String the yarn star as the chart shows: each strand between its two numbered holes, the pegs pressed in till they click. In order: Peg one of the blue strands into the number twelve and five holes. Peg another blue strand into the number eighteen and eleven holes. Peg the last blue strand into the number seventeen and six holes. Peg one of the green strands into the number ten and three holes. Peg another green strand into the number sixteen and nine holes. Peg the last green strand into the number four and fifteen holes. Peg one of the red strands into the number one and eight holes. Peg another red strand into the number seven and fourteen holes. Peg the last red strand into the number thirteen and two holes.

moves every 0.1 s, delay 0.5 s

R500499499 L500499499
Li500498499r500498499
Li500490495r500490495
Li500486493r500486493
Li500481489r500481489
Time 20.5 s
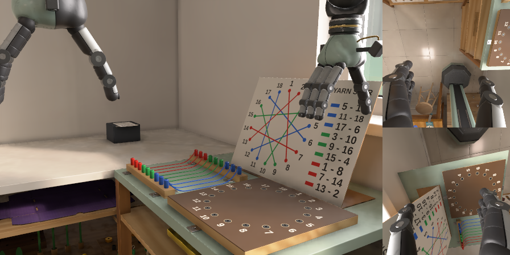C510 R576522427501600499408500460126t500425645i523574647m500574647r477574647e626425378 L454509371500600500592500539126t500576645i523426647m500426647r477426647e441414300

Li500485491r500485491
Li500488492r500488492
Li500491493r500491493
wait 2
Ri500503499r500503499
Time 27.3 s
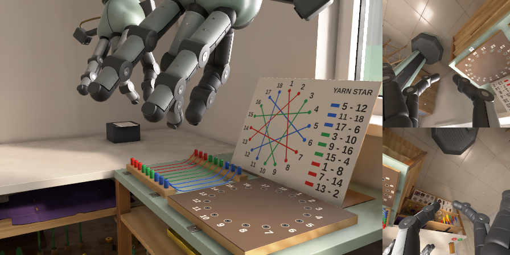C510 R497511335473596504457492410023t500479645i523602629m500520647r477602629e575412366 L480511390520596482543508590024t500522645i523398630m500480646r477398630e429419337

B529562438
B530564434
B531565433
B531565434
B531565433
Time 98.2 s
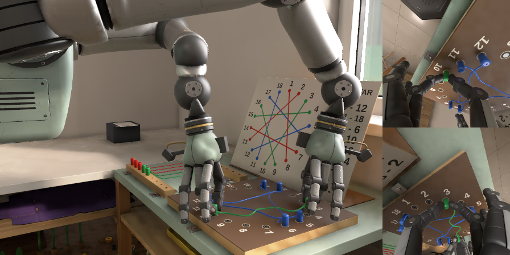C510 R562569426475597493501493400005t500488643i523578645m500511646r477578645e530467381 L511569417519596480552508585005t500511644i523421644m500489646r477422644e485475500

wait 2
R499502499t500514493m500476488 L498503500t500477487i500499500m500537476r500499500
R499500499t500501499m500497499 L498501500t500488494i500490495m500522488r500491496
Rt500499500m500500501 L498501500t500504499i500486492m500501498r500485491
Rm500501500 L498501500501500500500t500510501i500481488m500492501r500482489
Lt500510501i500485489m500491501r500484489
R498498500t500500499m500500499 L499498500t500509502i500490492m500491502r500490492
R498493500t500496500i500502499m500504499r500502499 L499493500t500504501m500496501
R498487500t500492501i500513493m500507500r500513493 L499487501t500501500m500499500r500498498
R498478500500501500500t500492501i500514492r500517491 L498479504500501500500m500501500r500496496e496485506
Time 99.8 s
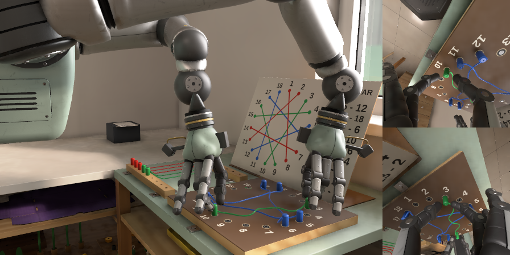C510 R562565425475596493501493400019t500481644i523586641m500518646r477585641e530465380 L511565417518596480552507585025t500522645i523399631m500479647r477400632e485474500

R478498501500519500500i500503497r500501499 L489499552500513501500
R475499502500519500500 L492499550501513501500
R473500503500518501500 L495499549501512500500
R471499503500518501500i500503497 L497500548500512500500e466500528
R468500505500518500500 L500500548500512500500
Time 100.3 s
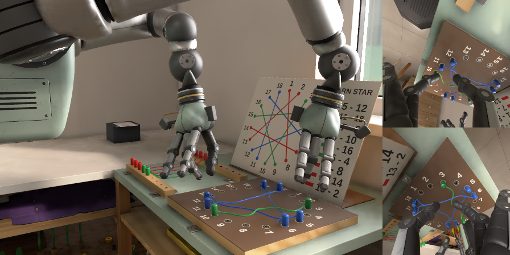C510 R556555426473596499478493403024t500478645i523600631m500520646r477602630e530459372 L505555436516596477565507576024t500522645i523400631m500480647r477400632e475466517

R466500507501519500500 L503499546500512500500
R464499509501519501500 L505500544500512500500
R462499511500518501500 L506500541501513500500
R461500513500518500500 L508499538501513500500
R459500516500519500500 L509499536500512500500
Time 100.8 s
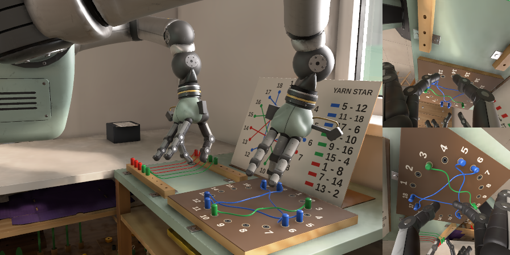C510 R542555428475596508446493416024t500478645i523600632m500520646r477602629e532462358 L503555464510596474581508558024t500522645i523400631m500480647r477400632e455467539

R458499519500519501500e502504511 L510500533500512500500e501494498
R457499521500519501500 L511500530501512500500
R458500524500518501500 L512499527501512500500
R457500527500518501500 L511499524500512500500
R457499530501519500500 L511499521500512499500
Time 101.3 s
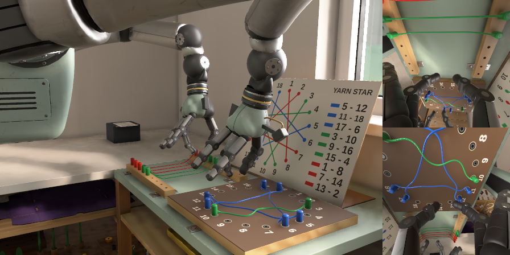C510 R522555435480597516420493441024t500478645i523600631m500520646r477602629e532468351 L507555487503596473592508538024t500522645i523400631m500480647r477400632e444467546

R457500533501519500500 L511499519501512499500
R459499536500518500500e491498555 L510499515501512500500
R461499537500518500500e487497556 L508500512500512500500
R464501538500518500500e482501557 L507501509500512500500
R467503538500517500500e479504554 L505502507501511500500
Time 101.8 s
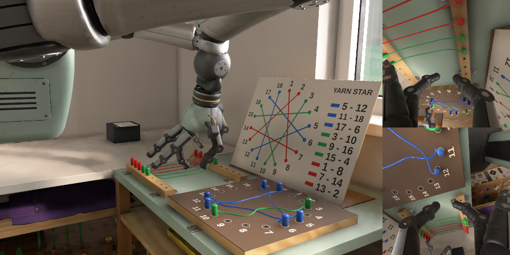C510 R499555449486596522404493472024t500478645i523600631m500520646r477602629e533470362 L513555503497596472599508515024t500522645i523400631m500480647r477400632e446464544

R471504535501515500500e478502546 L504504504501509500500
R477507529501512500500 L502507502500508500500
R484510522501509500500 L500510500500506500500
R489513516501506500500 L500513500501504500500
R494515508 L500515499
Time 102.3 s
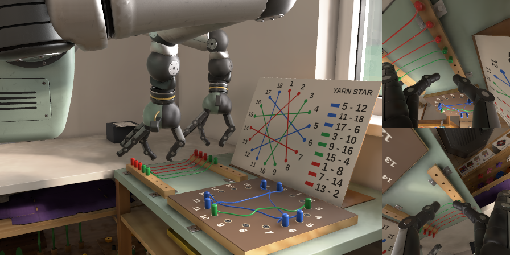C510 R479556470495597525400493507024t500478645i523600631m500520646r477602629e528470393 L518556511491596474599508492024t500522645i523400631m500480647r477400632e453462539

R498515502501501500500 L500516499
R500514498 L499514499500500499500
R500511498500500500500 L499510499
R499507499 L499507498
R499504499 L499504498
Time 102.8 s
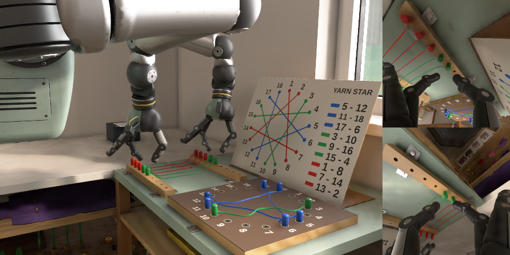C510 R469561484500596526403493524024t500478645i523600631m500520646r477602629e517473412 L519562512487596476598508480024t500522645i523400631m500480647r477400632e457463536

hold
R500500498
hold
hold
hold
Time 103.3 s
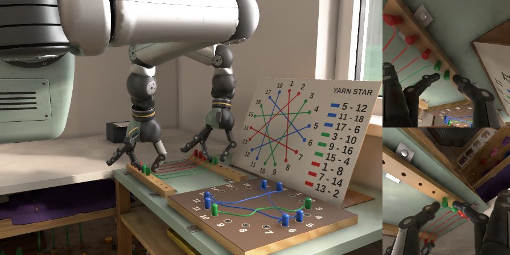C510 R469568484500596526403493525024t500478645i523600631m500520646r477602629e517477414 L519568512488596476598507480024t500522645i523400631m500480647r477400632e458467537

hold
R500499499
R501499498 L500499498
hold
hold
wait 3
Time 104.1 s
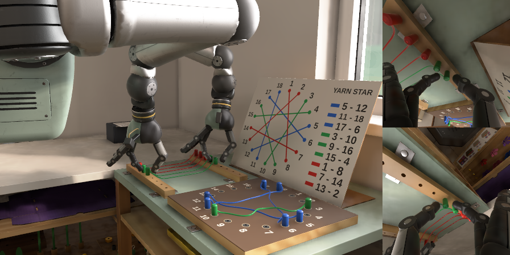C510 R469568484500596526403493525024t500478645i523600631m500520646r477602629e517478413 L519568512488596476598507480024t500522645i523400631m500480647r477400632e458468537

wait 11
Rt500503500i500502498m500498500 Lt500498500i500498498m500504499r500497497
Rt500505500m500496500 Lt500496500m500506499
Rm500496500 Lm500506500
Rt500505500i500503497m500496500 Lt500496500m500504500r500497497
Rt500505500m500496500 Lt500496500m500504500
Rt500505500m500496500 Lt500496500m500505500
Rt500505500m500496500 Lt500496500m500505500
Rt500501500m500499500 Lt500501500m500501500
Rt500503498i500502498m500493497r500499501 Lt500497499i500498498m500506497r500497497
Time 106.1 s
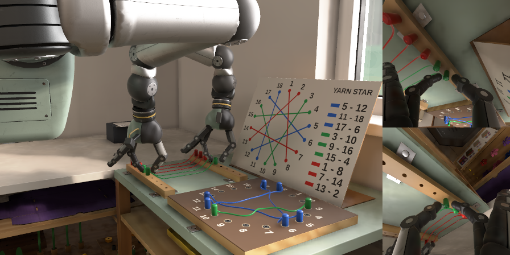C510 R469568483500596526403493525017t500482645i523599632m500517646r477602629e517478413 L519568512488596476598507480017t500519645i523400632m500485646r477400632e458468537

Rt500507496i500499500m500487494r500494505 Lt500493497i500501501m500512494r500501500
Rt500510496i500496503m500484493 Lt500490496i500504503m500515493r500504503
Ri500495504m500486494r500494505 Lt500490496i500506505r500505504
Ri500496503m500485494r500494505 Li500506505r500504503
Rt500509496i500498502r500493505 Li500507505
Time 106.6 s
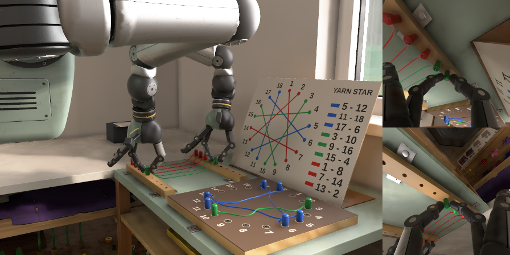C510 R469568483500596526403493525010t500487645i523599632m500514647r477602629e517478413 L519568512488596476598507480010t500516645i523400632m500488647r477401632e458468537

Ri500498501r500493505 Li500504503r500502501
Ri500498501r500493504 Li500502501
Rr500493504
L499498499
R499497499r500494503 L499497499i500503502r500497498
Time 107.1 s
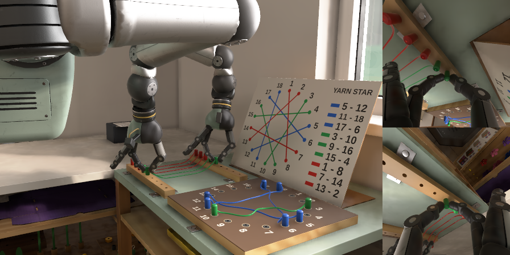C510 R469568483500596526403493525007t500487644i523592638m500512646r477595635e517478413 L519568512488596476598507480007t500515644i523406636m500490646r477409638e458468537

R499496499 L499496499i500505503
R499495499 L500495499
R500495499r500496502 L500494499i500502501
R500494499 L499493498
R499492498 L499492498i500501500m500515493
